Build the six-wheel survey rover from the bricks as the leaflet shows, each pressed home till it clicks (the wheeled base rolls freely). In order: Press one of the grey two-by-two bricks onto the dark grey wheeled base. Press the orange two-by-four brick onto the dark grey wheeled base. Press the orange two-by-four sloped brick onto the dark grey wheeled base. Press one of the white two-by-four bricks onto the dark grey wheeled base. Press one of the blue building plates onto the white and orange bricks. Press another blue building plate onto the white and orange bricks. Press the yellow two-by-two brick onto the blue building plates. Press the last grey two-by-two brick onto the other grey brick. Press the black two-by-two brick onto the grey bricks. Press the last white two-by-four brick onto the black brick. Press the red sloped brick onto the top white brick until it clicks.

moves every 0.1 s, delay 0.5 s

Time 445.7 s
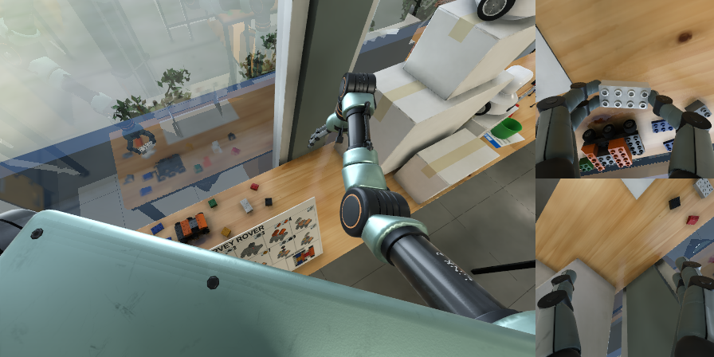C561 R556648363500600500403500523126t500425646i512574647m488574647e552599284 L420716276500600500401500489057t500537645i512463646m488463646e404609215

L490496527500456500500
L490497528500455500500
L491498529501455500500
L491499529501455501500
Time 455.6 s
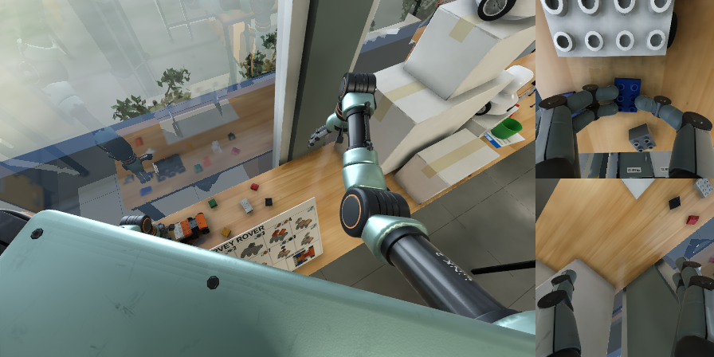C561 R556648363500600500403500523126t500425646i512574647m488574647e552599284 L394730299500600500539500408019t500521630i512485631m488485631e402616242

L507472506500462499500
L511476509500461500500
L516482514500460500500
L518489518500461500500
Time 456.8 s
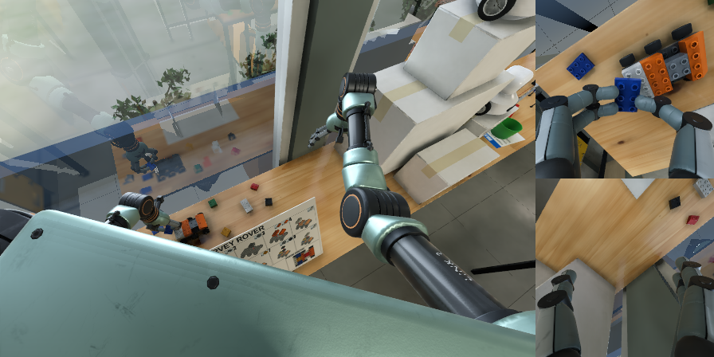C561 R556648363500600500403500523126t500425646i512574647m488574647e552599284 L404709310501600500600499502019t500521630i512485631m488485631e395611241

hold
L501498499
hold
L501500499
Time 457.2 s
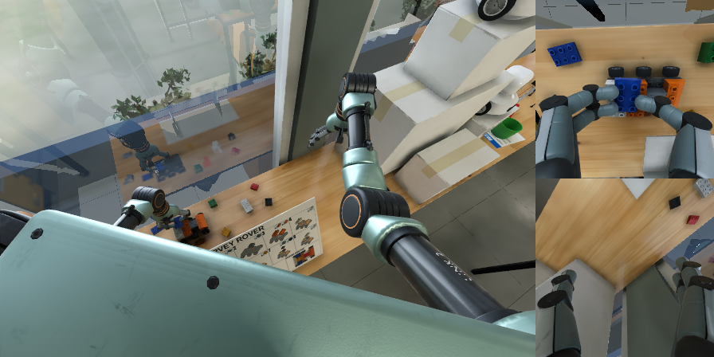C561 R556648363500600500403500523126t500425646i512574647m488574647e551599284 L409712315501600500591499542019t500521630i512485631m488485631e402616245

L500503498500499501500
L501504498
L501503499
L500503500
L500504500
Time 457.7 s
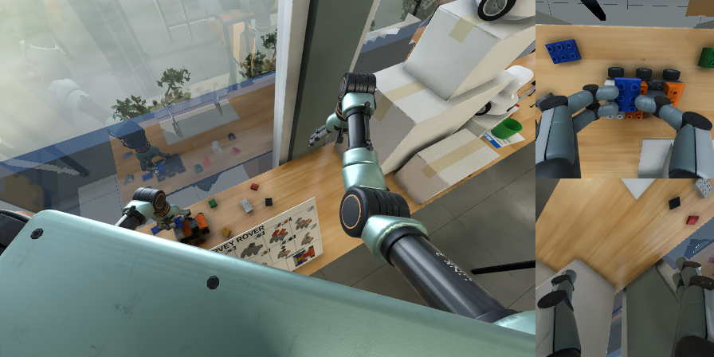C561 R556648363500600500403500523126t500425646i512574647m488574647e552599284 L410713316501600501590499544019t500521630i512485631m488485631e402616245

L501505499
L501507498
L500509498
L500510498
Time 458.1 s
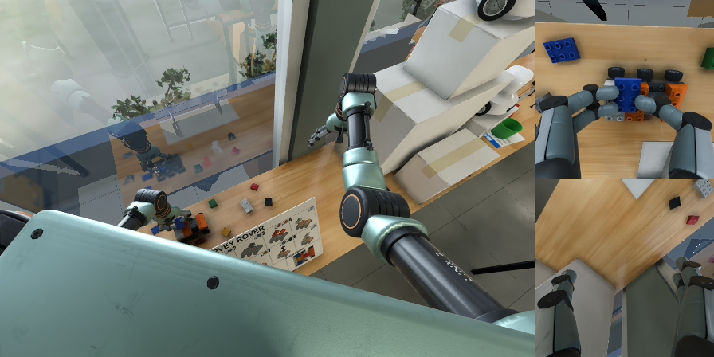C561 R556648363500600500403500523126t500425646i512574647m488574647e552599284 L410715315501600500589499545019t500521630i512485631m488485631e404617246

hold
L499508497
hold
hold
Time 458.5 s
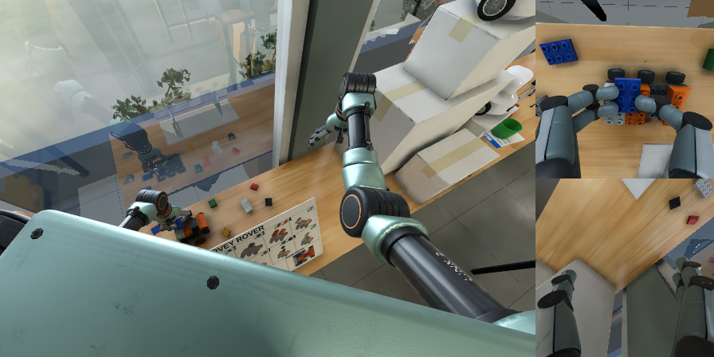C561 R556648363500600500403500523126t500425646i512574647m488574647e551599284 L409717316501600501589499545019t500521630i512485631m488485631e405618247

L498504497
L498500497t500492498i500506498m500506498
L499498498t500497499i500502499m500502499
L500496498t500501500i500499500m500499500
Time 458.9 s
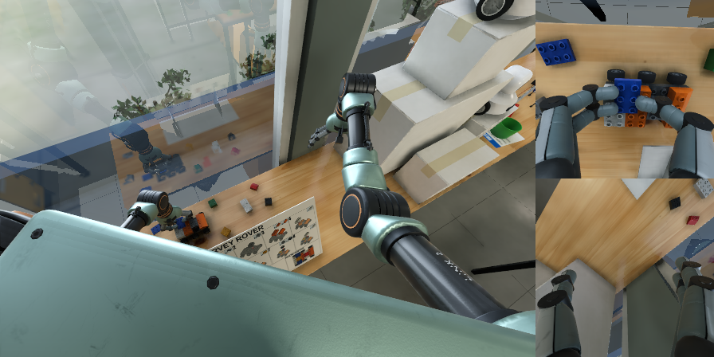C561 R555648363500600500403500523126t500425646i512574647m488574647e551599285 L409717317501600501589499545019t500521629i512485630m488485630e405618248

Lt500503499i500498499m500498499
L501496498t500505500i500496500m500496500
L501493498t500509501i500489500m500490500
L500488498t500509501i500487500m500487500
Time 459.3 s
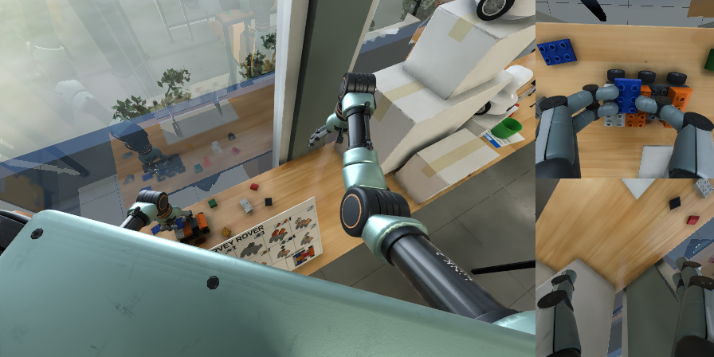C561 R556648363500600500403500523126t500425646i512574647m488574647e551599284 L409717316501600501589499545019t500521629i512485631m488485631e405618247

L494484499t500506501i500489500m500489500
L487483499500502500500
L479491498500510500500
L474500498500520500500
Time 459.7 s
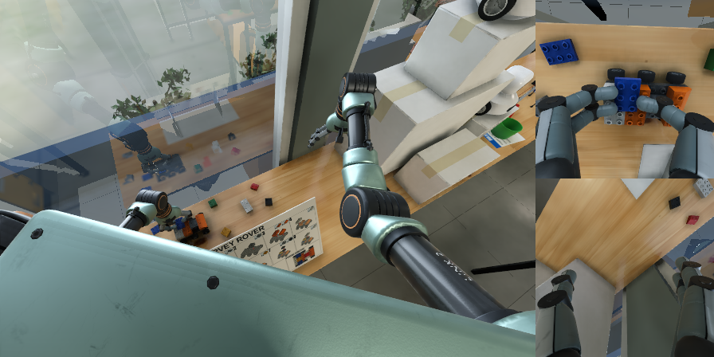C561 R556648363500600500403500523126t500425646i512574647m488574647e552599284 L410716315501600501589499545021t500523628i512484630m488484630e405618246

L470505497500533500500t500499500
L470506498500544500500
L470507498500549500500
L471508498500550501500
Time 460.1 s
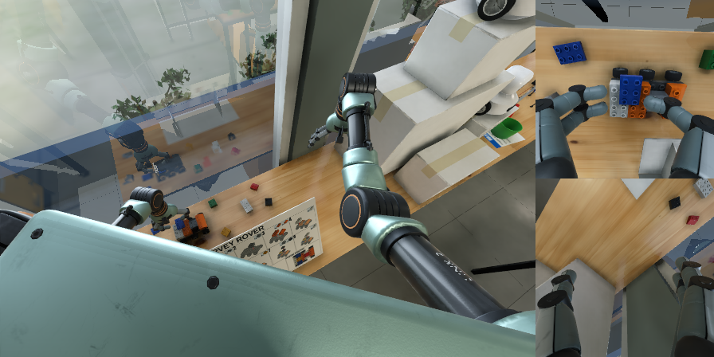C561 R556648363500600500403500523126t500425646i512574647m488574647e551599284 L408712315500600501589499545042t500531630i512472630m488472630e400614245

L472509497500549501500
L474510497501548500500
L482509498501537500500
L492509498500526501500
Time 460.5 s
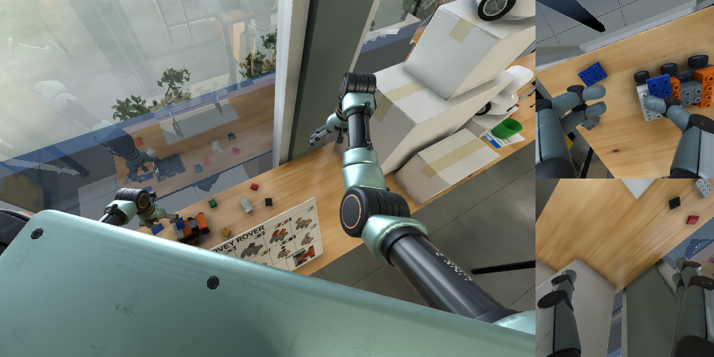C561 R556648363500600500403500523126t500425646i512574647m488574647e552599284 L395712314501600500600499503044t500531630i512470630m488470630e395611247

L499505499500513501500
L501501499
hold
hold
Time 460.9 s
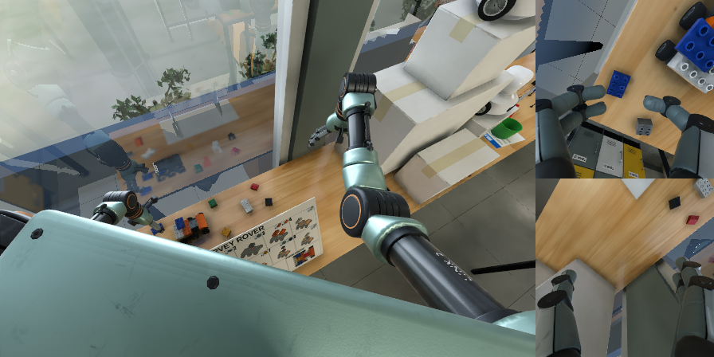C561 R556648363500600500403500523126t500425646i512574647m488574647e552599284 L384717314501600500579499439043t500531630i512470630m488470630e394610251

hold
hold
L501505499
L501512499
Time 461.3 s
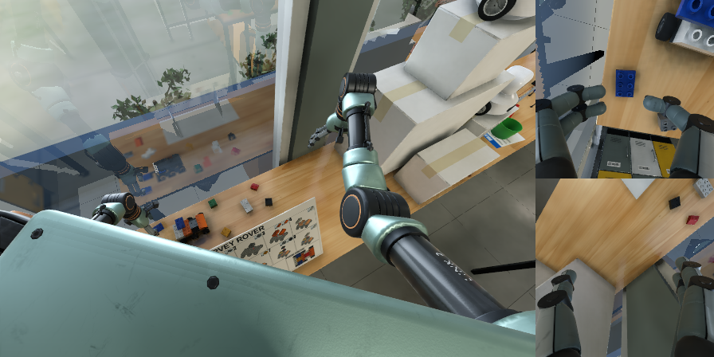C561 R556648363500600500403500523126t500425646i512574647m488574647e552599284 L381719314500600500563500422043t500531630i512470630m488470630e395611252

L501515499
L500513499
L500512499
L500512499t500495500i500504500m500504500
L501509499t500494500i500505500m500505500
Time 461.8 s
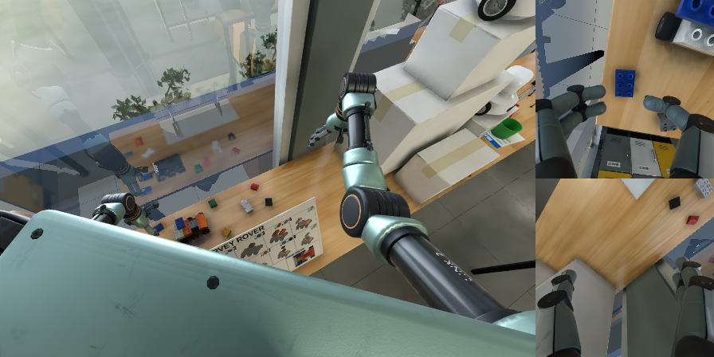C561 R556648363500600500403500523126t500425646i512574647m488574647e552599284 L381720314500600500563500422043t500531630i512470630m488470630e396612253

L501506499
L500502499t500497500i500505500m500505500
L501500499t500498500i500505500m500505500
Lt500498500i500505500m500505500
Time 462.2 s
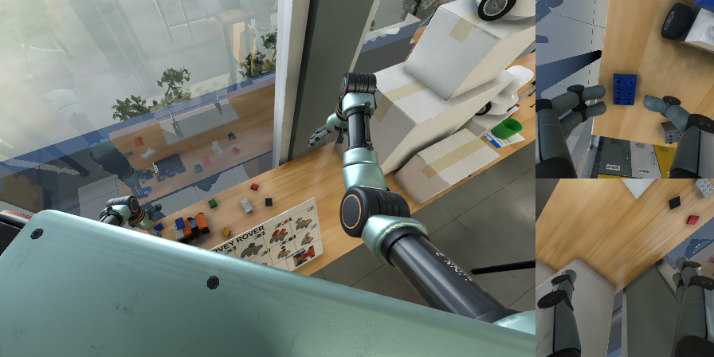C561 R556648363500600500403500523126t500425646i512574647m488574647e552599284 L381726313500600500563500422043t500531630i512470630m488470630e400614257

Lt500498499i500505500m500505500
Lt500497499i500505500m500505500
Lt500497500i500505500m500505500
Lt500497500i500505500m500505500
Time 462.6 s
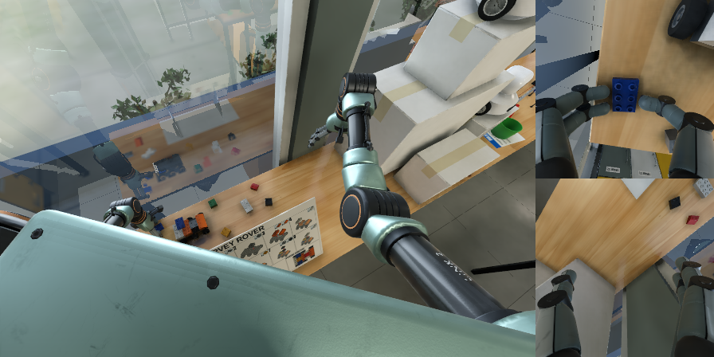C561 R556648363500600500403500523126t500425646i512574647m488574647e552599284 L381730313500600500563500422034t500526630i512474630m488474630e403616260

Lt500496500i500505500m500505500
Lt500496500i500505500m500505500
Lt500499499i500501499m500501499
Lt500495497i500504497m500504497
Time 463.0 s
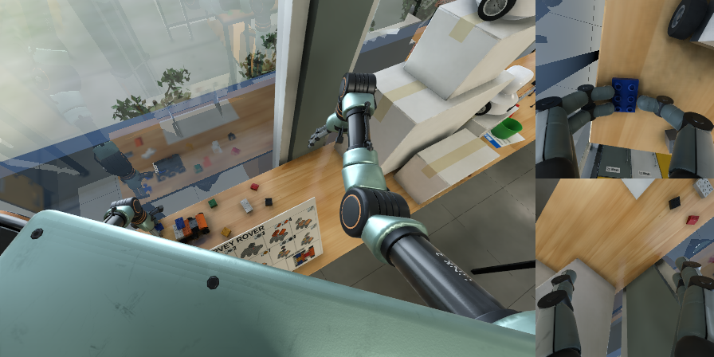C561 R556648363500600500403500523126t500425646i512574647m488574647e552599284 L381730313500600500563500422025t500523629i512481630m488481630e403616260

Lt500492495i500506496m500506496
L501498499t500491495i500507496m500507496
L500492499t500490495i500508496m500508496
L500483499500499500500
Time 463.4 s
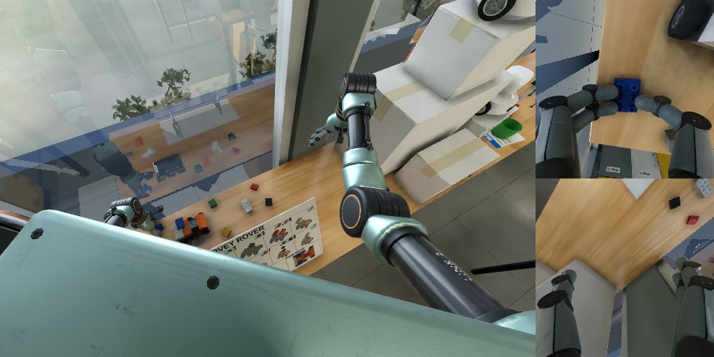C561 R556648363500600500403500523126t500425646i512574647m488574647e552599284 L381730314500600500563500422019t500521630i512485631m488485631e403616260

L502471499500492500500
L507463497500484500500
L516463494500474499500
L525469491500466499500
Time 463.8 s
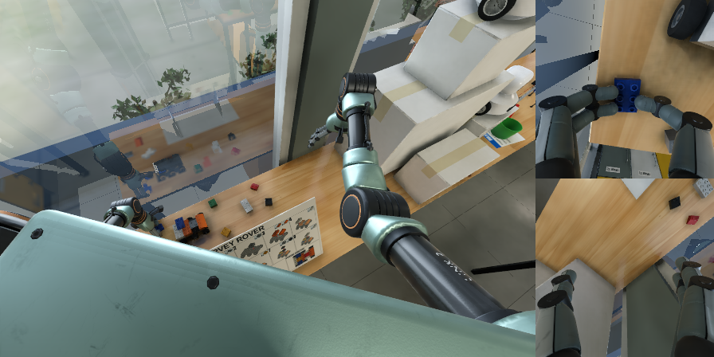C561 R556648363500600500403500523126t500425646i512574647m488574647e552599284 L381730313500600500563500422019t500521629i512485631m488485631e403616260

L534478489500461499500
L539488488500460499500
L541494488500461499500
L542497487500460500500
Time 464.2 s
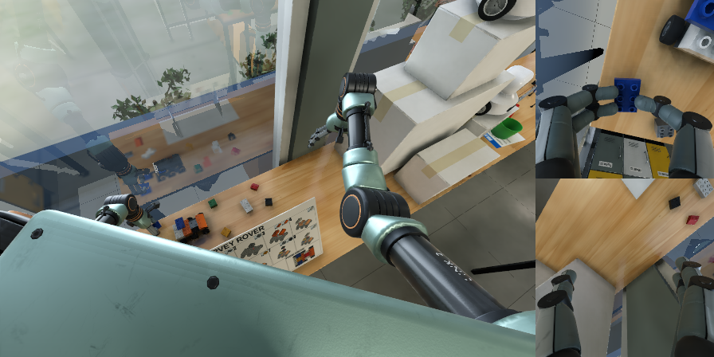C561 R556648363500600500403500523126t500425646i512574647m488574647e552599284 L382720313499600500571500430019t500521630i512485631m488485631e396611252

L542499487500460500500
L539501488500462499500
L527504491500471499500
L515507495500480499500
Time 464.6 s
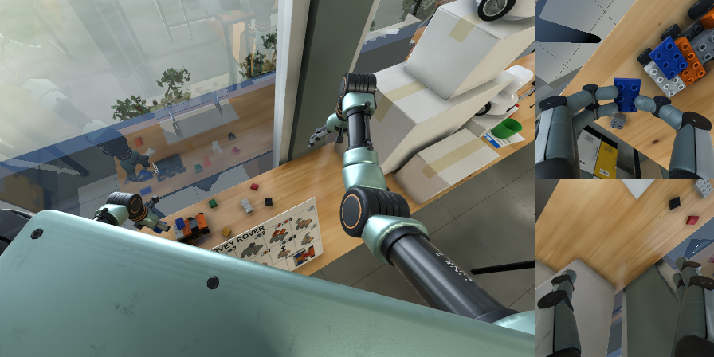C561 R556648363500600500403500523126t500425646i512574647m488574647e552599284 L395710310501600500596499473019t500521630i512485631m488485631e391608243

L505505498500491500500
L501502499500497500500
hold
L501499499
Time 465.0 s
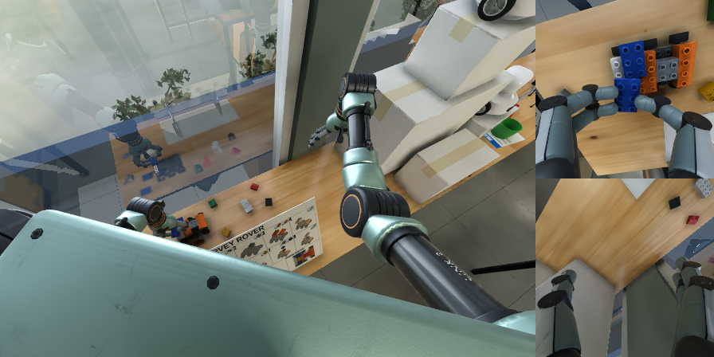C561 R556648363500600500403500523126t500425646i512574647m488574647e552599284 L411710305501600501596499528019t500521630i512485631m488485631e398612236

hold
hold
hold
hold
